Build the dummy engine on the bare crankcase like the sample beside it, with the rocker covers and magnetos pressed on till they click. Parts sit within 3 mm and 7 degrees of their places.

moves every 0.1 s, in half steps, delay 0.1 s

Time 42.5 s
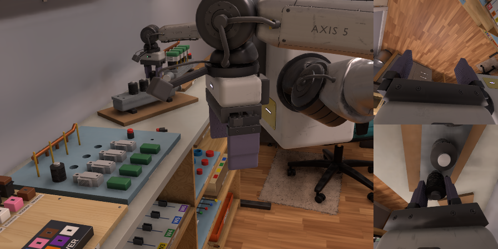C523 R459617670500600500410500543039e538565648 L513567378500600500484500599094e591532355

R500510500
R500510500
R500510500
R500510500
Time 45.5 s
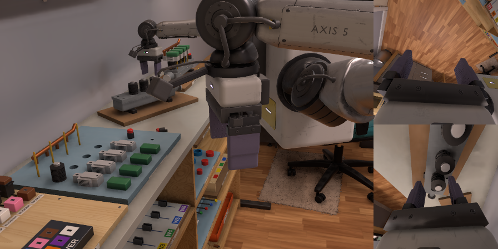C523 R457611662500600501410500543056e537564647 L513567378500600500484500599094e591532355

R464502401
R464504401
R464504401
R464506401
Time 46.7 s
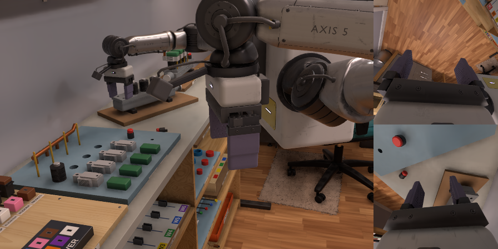C523 R434615596500600501410500543058e504573638 L513567378500600500484500599094e591532355

R466510401
R466510401
R464510403e432510445
R464510403e433510439
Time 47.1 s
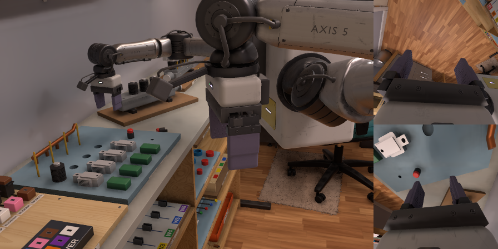C523 R427617574500600501410500543058e488577627 L513567378500600500484500599094e591532355

R464510403e436508436
R466512401e438510430
R466508401
R466508401
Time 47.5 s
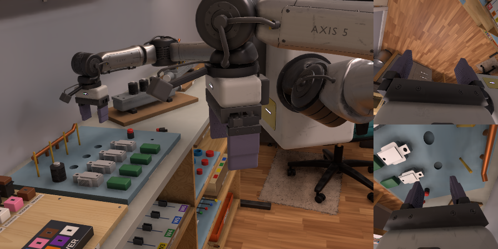C523 R419620553500600501410500543058e474579613 L513567378500600500484500599094e591532355

R466510401
R466510401498498502500
R464510401
R466510405
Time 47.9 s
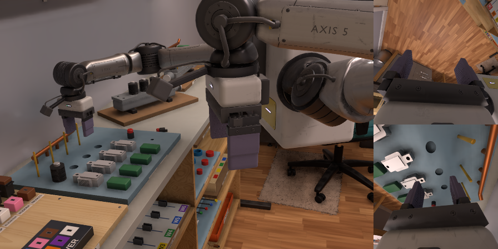C523 R411622531500600500410500543058e462581594 L513567378500600500484500599094e591532355

R469510411
R473508422
R478506437
R484504452
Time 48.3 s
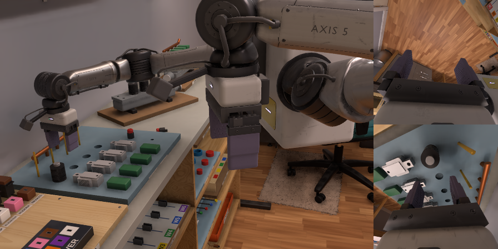C523 R405624511500600500410500543058e456582575 L513567378500600500484500599094e591532355

R490502468
R492502481
hold
hold
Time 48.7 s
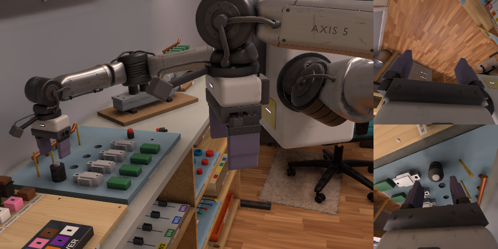C523 R402624503500600500410500543058e454581566 L513567378500600500484500599094e591532355

hold
hold
hold
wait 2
R500510500500500500496
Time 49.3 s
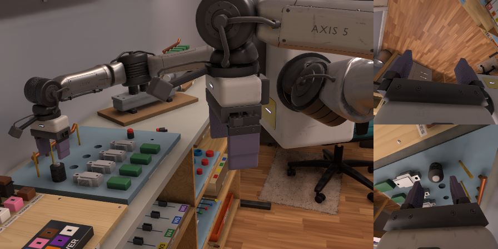C523 R402624503500600500410500543058e454581566 L513567378500600500484500599094e591532355

R500522500
R500534500502500498500
R500542500
R500544500
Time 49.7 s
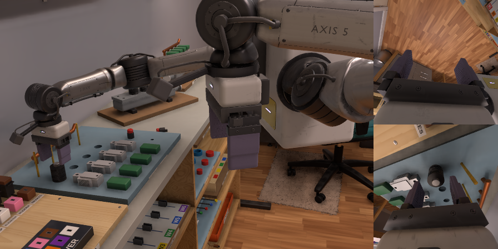C523 R402630503500600501409500542058e454583565 L513567378500600500484500599094e591532355

R500540500
R500530500
R500520500
R500510500
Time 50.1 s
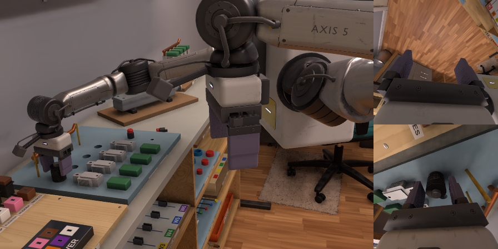C523 R402638503501600501410500543054e455588564 L513567378500600500484500599094e591532355

hold
hold
R500500500500500500460
R500500500500500500460
R500500500500500500460
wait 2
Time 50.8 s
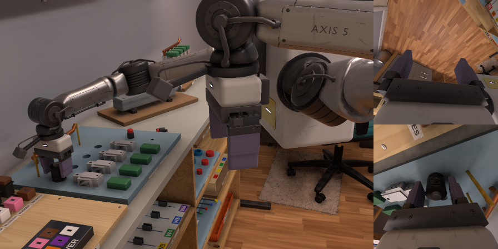C523 R402639503500600501410500543053e455588564 L513567378500600500484500599094e591532355

R500500500500500500460
R500500500500500500490
R500500500500500500490
R500498500500500500490
R500486500
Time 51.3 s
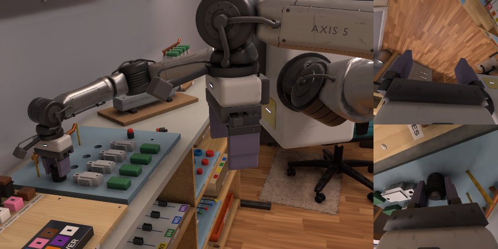C523 R402639503500600501410500543039e455588564 L513567378500600500484500599094e591532355

R500474502
R504466515
R514464534
R525470562
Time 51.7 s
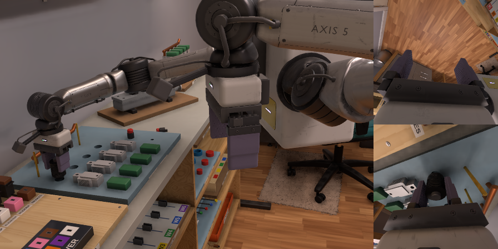C523 R402634504500600501409500542039e455586566 L513567378500600500484500599094e591532355

R532478583
R536482595
R538482597
R540482598
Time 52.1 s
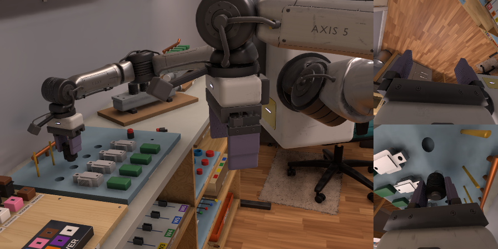C523 R409628521500600501409500543039e459584585 L513567378500600500484500599094e591532355

R540482600
R540480602
R538480599
R538482599
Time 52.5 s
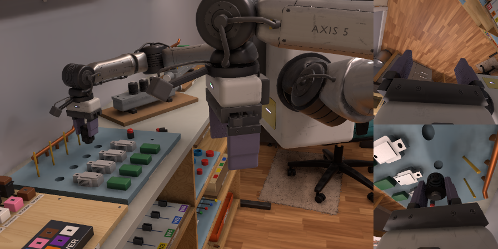C523 R417624543500600501410500543039e469582606 L513567378500600500484500599094e591532355

R538482599
R540480600
R540480598
R538480597
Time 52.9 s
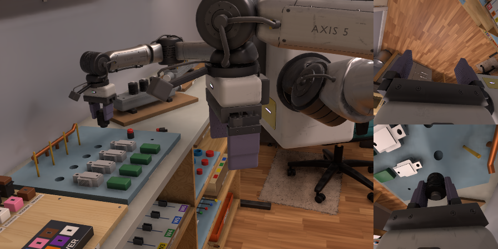C523 R426620565500600501410500543039e483578623 L513567378500600500484500599094e591532355

R538480599
R538482599
R538482599
R538480599
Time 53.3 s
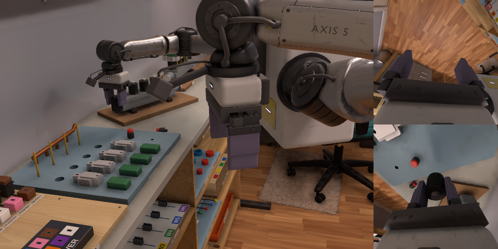C523 R434615587500600501409500542039e499574635 L513567378500600500484500599094e591532355

R538480599
R540480598
R540480598
R538482599
